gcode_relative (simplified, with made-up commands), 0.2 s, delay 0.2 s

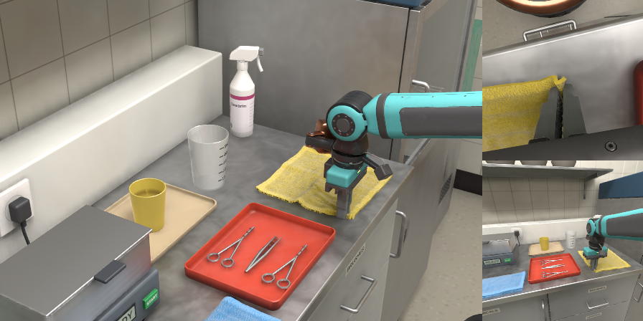R 401 -6 16, 0 0 -100, 0 100 0, 4. Camera -27 1155 829, 44 -75 -49, -86 -51 1

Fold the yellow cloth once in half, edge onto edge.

G91 G1 X-0.4 Y-21.6 Z29.3 A0.0 B0.0 C0.0 S5.4
